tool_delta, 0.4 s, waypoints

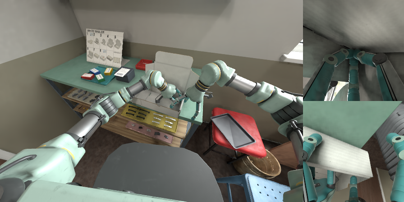R 182 445 370, -32 95 -3, -39 -16 -91, 132, tips 0 -73 147, 65 37 147, -64 37 147. L 176 471 455, 70 71 0, -55 55 62, 0, tips 0 6 146, 5 -2 147, -5 -2 147. Base. Head 7 46. Camera 491, 0 72 69, 100 0 0

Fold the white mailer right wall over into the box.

R496500502500500499502t500498500i500500500m500499500 L498489506500500500552t500469476i462521458m539521458 B500500500
